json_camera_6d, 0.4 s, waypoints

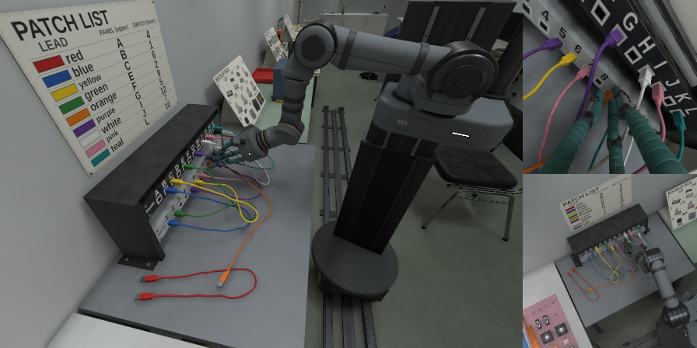R -170 -47 824, -85 28 44, -48 -73 -48, 23. Base. Camera 576, -1 -77 -63
{"arm": {"position": [-0.170, -0.047, 0.824], "rotation": [-0.190, 0.623, -0.759, -0.485, -0.731, -0.479], "gripper": 0.023}, "base": [0.000, 0.000, 0.000]}

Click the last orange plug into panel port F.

{"arm": {"position": [-0.102, -0.069, 0.789], "rotation": [-0.190, 0.620, -0.761, -0.493, -0.731, -0.472], "gripper": 0.023}, "base": [0.000, 0.000, 0.000]}
